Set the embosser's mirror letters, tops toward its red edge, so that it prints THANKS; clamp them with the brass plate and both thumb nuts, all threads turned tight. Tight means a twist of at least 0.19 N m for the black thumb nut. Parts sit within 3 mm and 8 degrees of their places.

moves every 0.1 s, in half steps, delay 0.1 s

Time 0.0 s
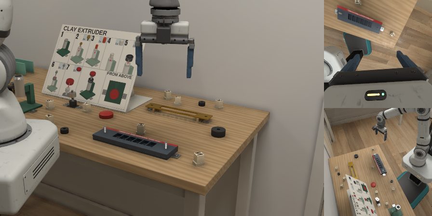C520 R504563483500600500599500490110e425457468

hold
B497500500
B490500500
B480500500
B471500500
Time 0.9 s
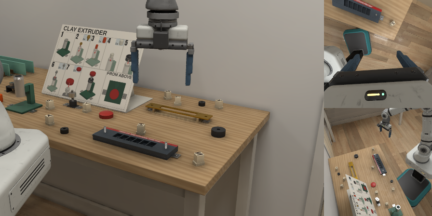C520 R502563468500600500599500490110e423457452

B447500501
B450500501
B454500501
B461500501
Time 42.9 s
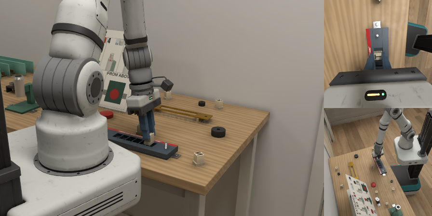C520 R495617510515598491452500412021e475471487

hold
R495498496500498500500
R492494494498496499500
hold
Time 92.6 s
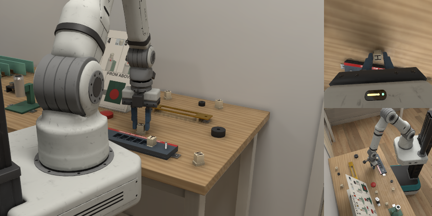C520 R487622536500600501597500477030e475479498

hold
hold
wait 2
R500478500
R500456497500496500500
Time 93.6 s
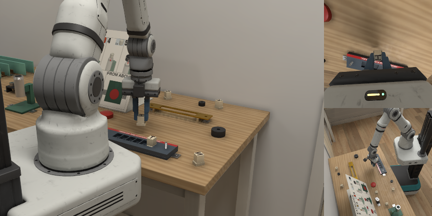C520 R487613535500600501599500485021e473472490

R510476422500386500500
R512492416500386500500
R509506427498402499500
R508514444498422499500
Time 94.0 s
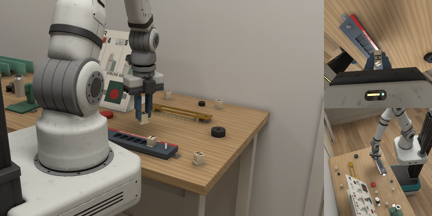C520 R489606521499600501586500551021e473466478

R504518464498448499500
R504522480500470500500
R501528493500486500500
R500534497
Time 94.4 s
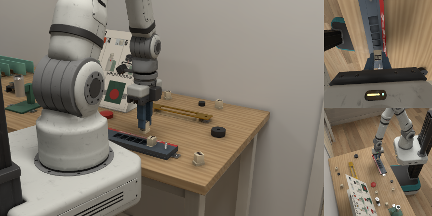C520 R491610511500600500551500586021e475466477

R500532500
R500522500
R500510500
hold
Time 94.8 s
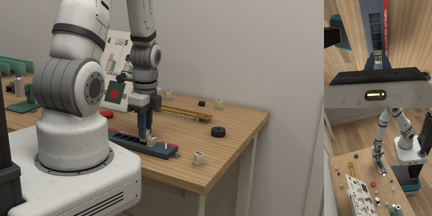C520 R491615511500600500549500587021e478469483

R500500500
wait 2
R500500500
R500504500
R500506500
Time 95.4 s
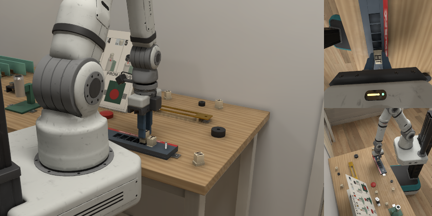C520 R491616511500600500549500587021e478470483

R500510500
R500510500
R500512500
R500514500
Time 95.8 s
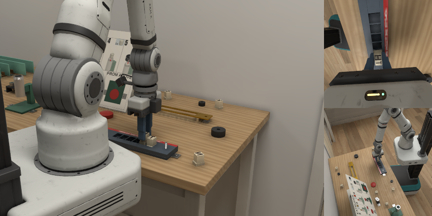C520 R491618511500600500549500587021e479471485

R500510500
hold
hold
R500500500500502500511
hold
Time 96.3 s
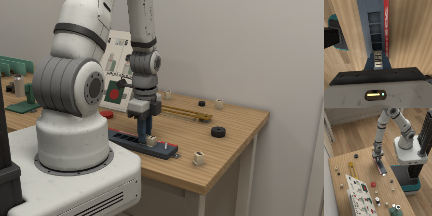C520 R491620511500600500549500587021e480472487

hold
hold
R500496500
R500478500
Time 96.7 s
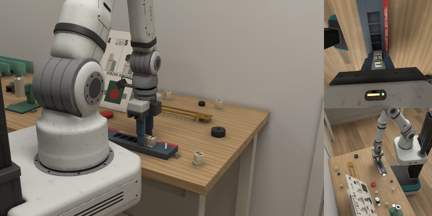C520 R491620511500600500550500587032e480472487

R497458500500500500506
R488450505500510500500
R473456514500524500500
R451464527500542500500
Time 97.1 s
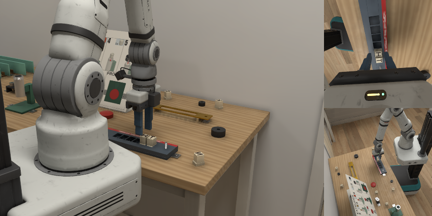C520 R489612511500600500554500584038e476468481

R433472538500556500500
R413480545500562500500
R401488553500564500500
R393494557499566502500
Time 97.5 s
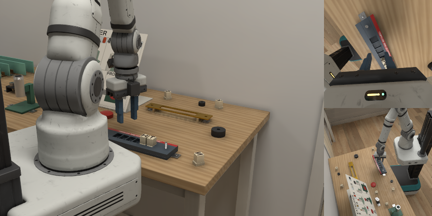C520 R477607518500600500578500563038e467465478

R391500560500566503500
R391502560502566501500
R391500560502564501500
R390500557499564502500
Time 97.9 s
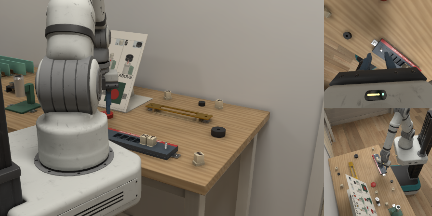C520 R453606530500600500599500517038e456467483

R392500558500564503500
R392502558502566501500
R392502558500566500500
R396506557500566500500
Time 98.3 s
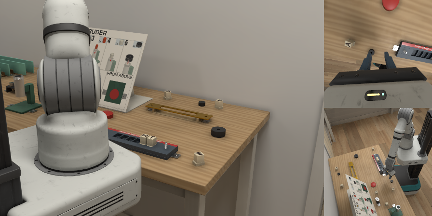C520 R434606540500600500598500478038e445471489

R405514552500562503500
R424528541502554501500
R443538531502544501500
R465536520500530500500
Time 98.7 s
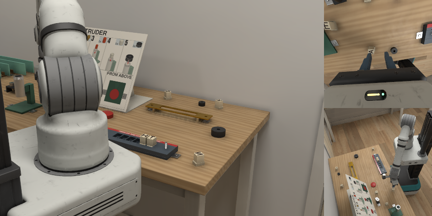C520 R413610550500600500578500437038e434477495

R480526512500516503500
R492514504500506503500
hold
hold
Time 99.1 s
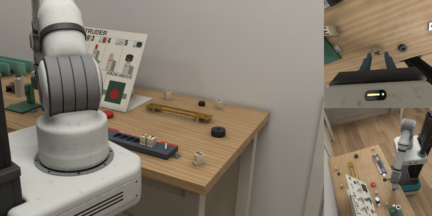C520 R409615552499600500570500429038e431482500

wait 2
R500512503
R499524504501500498500
R499530504
R499528502500500500492
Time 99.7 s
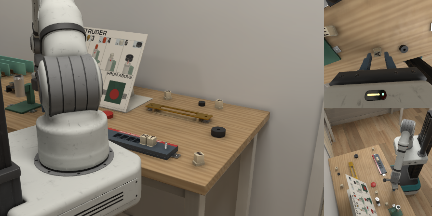C520 R409617552499600500570501429038e430484501

R500520500
R500514500500500500500
R500506500
hold
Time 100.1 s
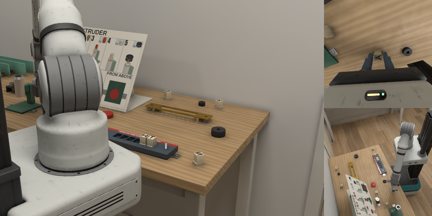C520 R409621553499600500570500429030e429486504

hold
R500500500500500500470
hold
hold
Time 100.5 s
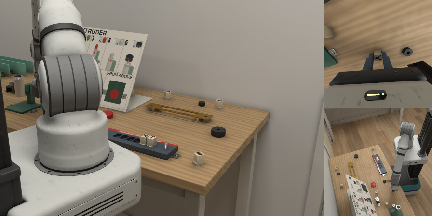C520 R409622553500600500570500429025e429486504

hold
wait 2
R500478500
R503456497
R515442492500508500500
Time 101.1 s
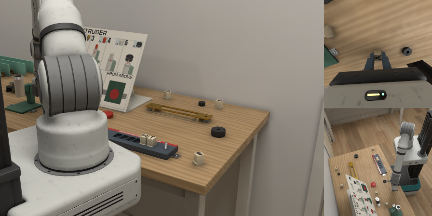C520 R409619553500600500571500429021e429486503

R530442483500520500500
R551438472500534500500
R572438461500546500500
R595454448500552500500
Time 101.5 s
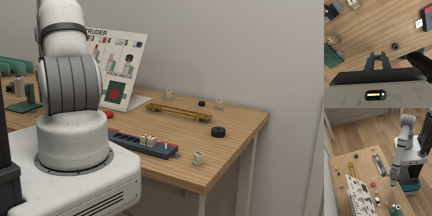C520 R416607549499600501558501419021e435477495

R611474441498552499500
R616490438498552499500
R618496436498552499500
R618500436498552499500
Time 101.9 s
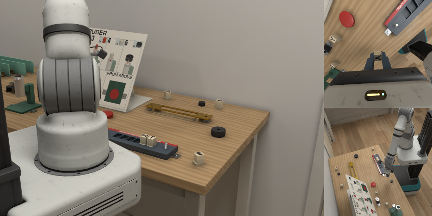C520 R435602539499600501529501404021e446468485

R618500436498550499500
R618500436500552497500
R616500438500552497500
R611506441500552497500
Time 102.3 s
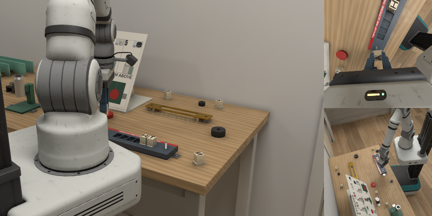C520 R459602527499600500494500400021e458464478

R601512446498550499500
R584520455498544499500
R562526466498534499500
R541532479500522497500
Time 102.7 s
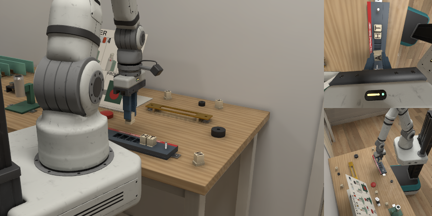C520 R481605516499600500458500409021e468463475

R522534489501512498500
R511538496
R504538498500502500500
R500532500
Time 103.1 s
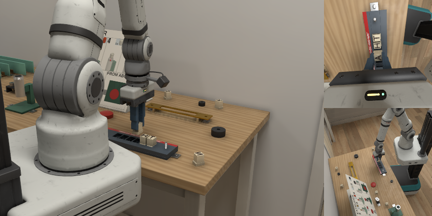C520 R486612514500600501451501413021e473467480

R499522502
hold
R500504500
hold
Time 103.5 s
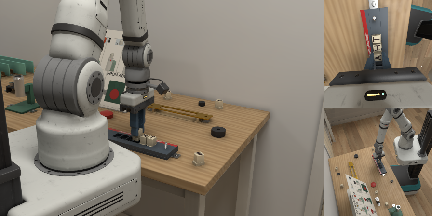C520 R485616514500600500450500413021e475470485

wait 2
R500500500
R500504500
R500508500
R500510500
R500510500
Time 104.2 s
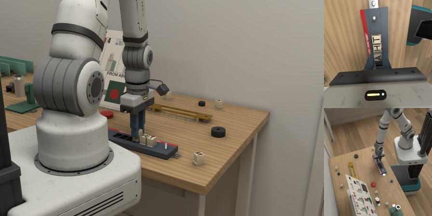C520 R485617514500600500450500413021e475470486

R500512500
R500512500
R500510500
hold
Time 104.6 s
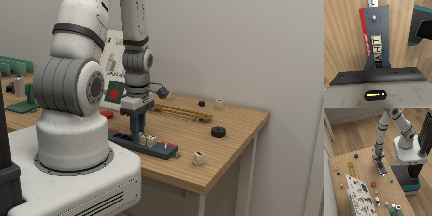C520 R485619514500600500450500413021e476472488

hold
R500502500500500500511
hold
hold
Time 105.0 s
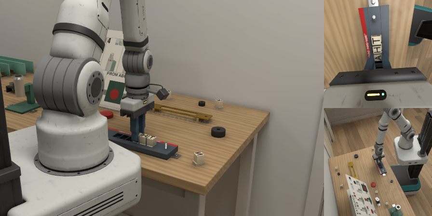C520 R485620514500600500450500413021e476472489

hold
R500494500
R500476500
R503456497500500500506
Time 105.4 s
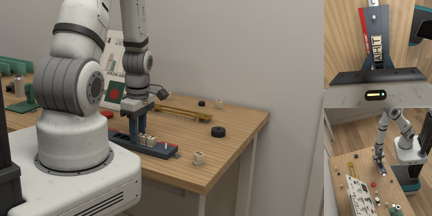C520 R485620514500600500450500413032e476472489

R510454490500506500500
R524464484500514500500
R543474473500524500500
R559478463500532500500
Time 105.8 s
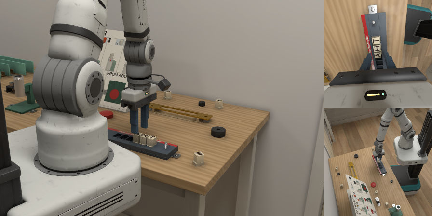C520 R488612512500600500447500415038e474467480

R578484450500538500500
R591492443500538500500
R597496440498538499500
R595500438498538499500
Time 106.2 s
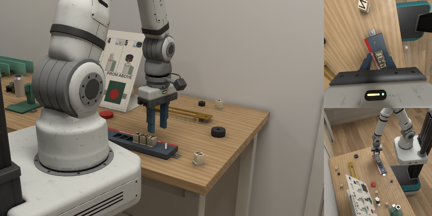C520 R502609503500600501428500431038e481465472

R590504442498538499500
R584510445498536499500
R570516457498532499500
R551524467498524499500
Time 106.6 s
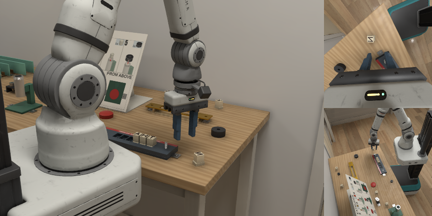C520 R521609492500600501413500452038e491466466

R532528480498516499500
R520524488501508498500
R509514495501504498500
hold
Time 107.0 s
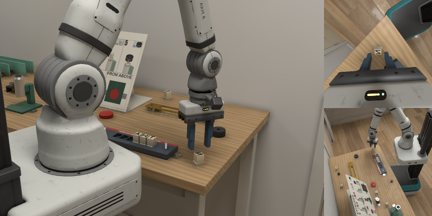C520 R529614487500600500407500463038e499470466

hold
hold
hold
R498512499
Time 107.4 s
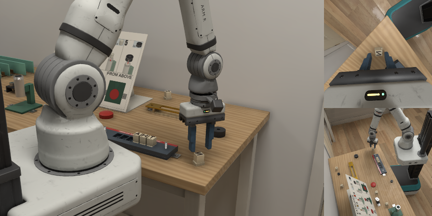C520 R529615487500600501407501464038e500470466

R497524500500498500500
R497530500
R498528499499498502492
R498520499
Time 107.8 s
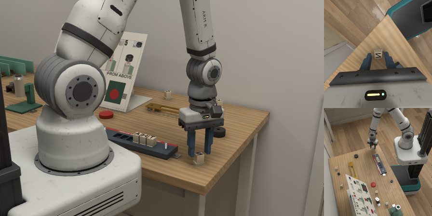C520 R529619487500600501407500463038e503473468

R500514500500500500500
hold
hold
hold
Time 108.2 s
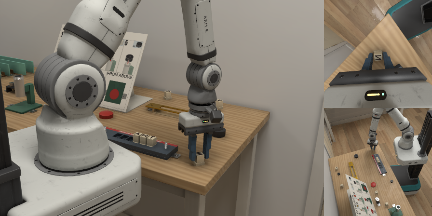C520 R529622487500600500407500463030e505475470

R500500500500500500470
hold
hold
hold
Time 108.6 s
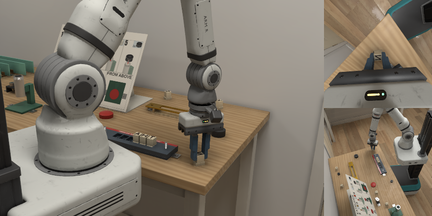C520 R529622487500600500407500463021e505475470

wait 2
R500480500
R497458500
R486442507500494500500
R472440515500486500500
R453442531500476500500
